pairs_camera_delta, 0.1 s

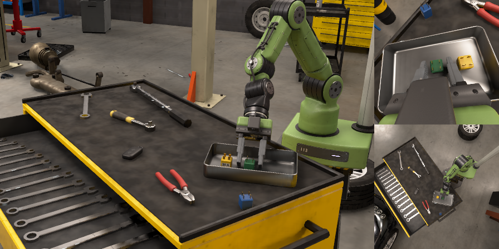R 168 100 1310, -18 88 -43, -98 -10 20, 46. Camera 1655, 2 -93 -36

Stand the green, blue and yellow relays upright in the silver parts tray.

position x=+1 y=-24 z=-3
